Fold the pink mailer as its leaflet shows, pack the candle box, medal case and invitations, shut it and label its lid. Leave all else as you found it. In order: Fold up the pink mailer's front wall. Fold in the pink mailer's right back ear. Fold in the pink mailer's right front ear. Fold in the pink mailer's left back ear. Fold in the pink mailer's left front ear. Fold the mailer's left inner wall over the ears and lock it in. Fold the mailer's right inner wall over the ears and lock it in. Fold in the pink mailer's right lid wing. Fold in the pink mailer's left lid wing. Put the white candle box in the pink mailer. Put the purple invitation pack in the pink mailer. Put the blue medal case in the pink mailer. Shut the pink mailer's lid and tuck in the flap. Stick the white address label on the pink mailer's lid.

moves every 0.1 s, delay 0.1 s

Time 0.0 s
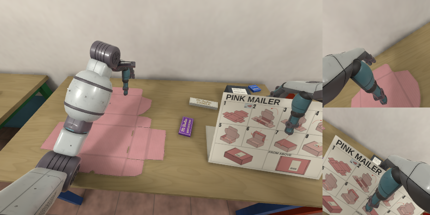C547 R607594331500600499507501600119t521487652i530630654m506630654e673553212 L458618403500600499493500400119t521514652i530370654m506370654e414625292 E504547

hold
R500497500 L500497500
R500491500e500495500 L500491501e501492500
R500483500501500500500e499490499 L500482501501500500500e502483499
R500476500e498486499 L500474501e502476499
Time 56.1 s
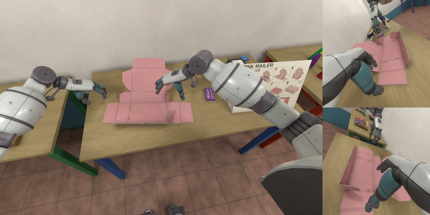C554 R514645376500600500406500533119t522486652i530630653m506630654e627608302 L409656376515599507410517459072t522488653i530396654m506396654e364611255 E491554

Lt564447483i504450484m500459500
Lt559422460i506441471m501435484
Lt521414445i506458474m501436472
Lt486432453i503482486m501460475
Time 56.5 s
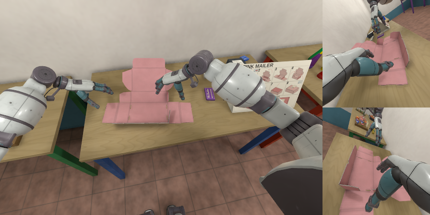C554 R514645376500600500406500533119t522486652i530630653m506630654e627608302 L409656376515599507410517459065t594424628i535338634m506339648e364611255 E491554

Lt482466476i502491491m500489491
Lt488489494i501497497
Lt495505509i502508507m500533520
Lt490515518i503519517m500600516
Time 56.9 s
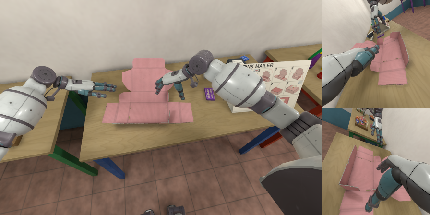C554 R514645376500600500406500533119t522486652i530630653m506630654e627608302 L409656376515599507410517459033t577376594i538326623m506318634e364611255 E491554

Lt479522520i502533523m501627466
Lt470522514i501527517m502592432
Lt478511505
Lt489503499i500507503m500504476
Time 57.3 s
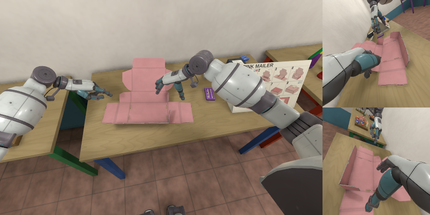C554 R514645376500600500406500533119t522486652i530630653m506630654e627608302 L409656376515599507410517459000t550399616i540359647m508450598e364611255 E491554

Lt498504502m500500492
Ri500497501 Lt500504502i500502501m500499493
R493503500t500503501i500493501m500496500 L498508507t500504502
R483507500500498500500t500507501i500490501m500493500 L494520519
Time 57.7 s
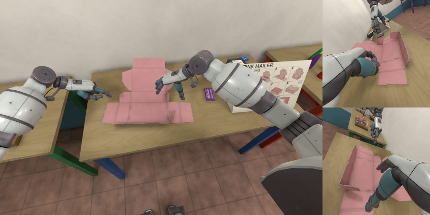C554 R513645376500600500406500533119t522486652i530628654m506630654e627608302 L409656377515599507410517459000t544403617i540364649m508450582e364611256 E491554

R475510500500497500500t500510501i500489500m500490500 L492530529
R473510501500497500500t500511500i500490500m500489500 L491532532
R474512501500497500500t499510500i500490500m500489500 L491531531500499500500
R476514500500497500500t499510500i500490500m500489500 L491529530
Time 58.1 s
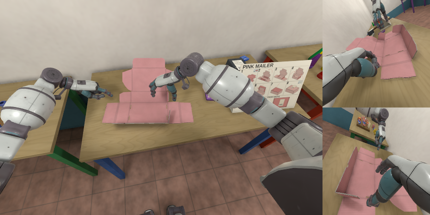C554 R503649376500600500404500529097t522499653i530614655m506618654e620612305 L406668388516598507410517459000t544404617i540364650m508450580e371613265 E491554

R479517500500497500500t500510500i500495500m500489500 L494521522
R482521501501497500500t500505500i500495500m500495500 L498510510501500501500
R487525502t500504500m500495500
R491528500m500499500
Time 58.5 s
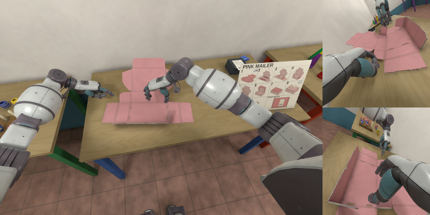C554 R495657376500600500403500525077t521508653i530606655m506607654e612616307 L404676395516598507410517459000t544404617i540364650m508450580e378613275 E491554

R495529501t501512500i500493500m500496500
R497529502t500502500i499500500m500499500
R498530502t500505500i500497500m500497500 L500500501
R499530502t500496500i500503500m499500500
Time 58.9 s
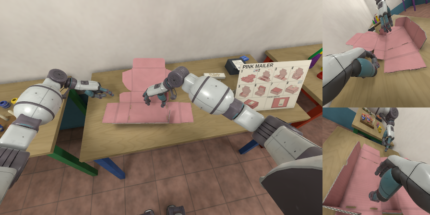C554 R493669377500600500403500525068t522515653i530602655m506604654e608620306 L404676395516599507410517459000t544404617i540364650m508450580e378613275 E491554

R499529502
R499526501t500497500m500501500
R499524500
R500522500
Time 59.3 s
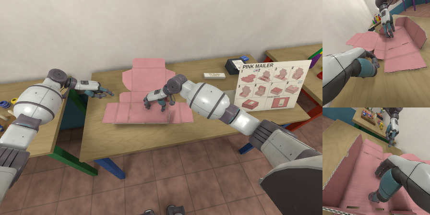C554 R492681378500600500403500525071t521512653i530604655m506604654e606623303 L404676395516599507410517459000t544404617i540364650m508450580e378613275 E491554

R500516500500500500500
Ri500502500
Ri500503500
hold
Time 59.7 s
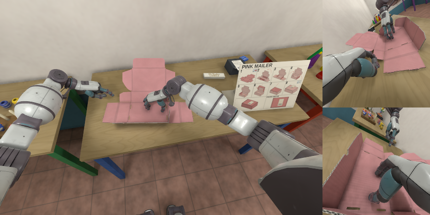C554 R491682380500600500403500525072t521511653i530602654m506604654e604624305 L404676396516599507410517459000t544404617i540364650m508450580e378614277 E491554

Rt500502500
Ri500504501m500502501
Ri500505501
R502516500 L499497505
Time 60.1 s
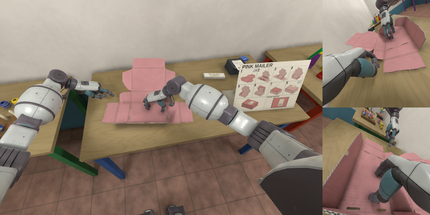C554 R491682379499600500403499525072t521511653i530602654m506604654e604624304 L404676395516599507410517459000t544404617i540364650m508450580e378614276 E491554

Rt500502501 L499496506
Rt500502501i500505500 L499496506
Ri500506500
hold
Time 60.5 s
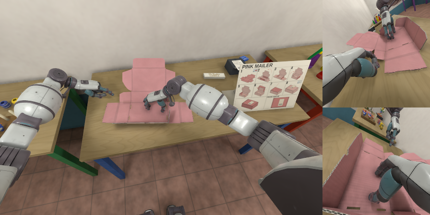C554 R491682379500600500403500525071t521511653i530603655m506604654e604624304 L403675396516599507410517459000t544404617i540364650m508450580e378613277 E491554

hold
Rt500502500 L502514519
Ri500507500m500502501 L506528534
L518530533501500501500
L526519522502500502500e518501516
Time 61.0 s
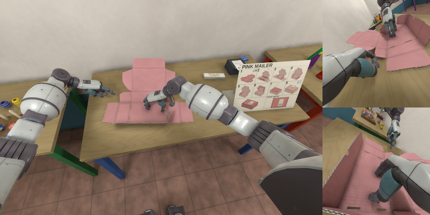C554 R492682379500600500403500525071t521512653i530603655m506604654e605624305 L405680403516598507411518459000t544404617i540364650m508450580e385612285 E491554

L526501503502501502500
Ri500507500 L521485487502503501500
L518477478501505501500
L520475476500506502500
